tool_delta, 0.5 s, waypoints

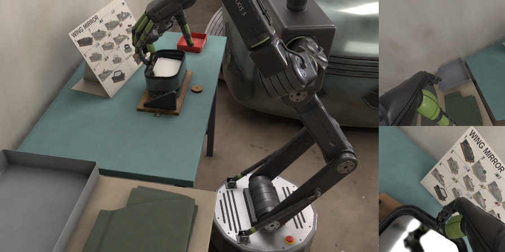R -159 857 1460, 18 98 0, -97 18 19, 0, tips 15 41 124, 24 52 125, 6 53 125, -10 43 56, -22 42 51. L -53 438 834, 0 100 0, 100 0 9, 96, tips 15 12 123, 21 -106 124, 4 -106 125, -13 -107 122, -28 -104 102. Base. Camera 1791, 1 63 77, 100 -1 0

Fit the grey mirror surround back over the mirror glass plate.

R500498504500500500500t508543471i494478487m498479486r500500500l500500500 L500500500
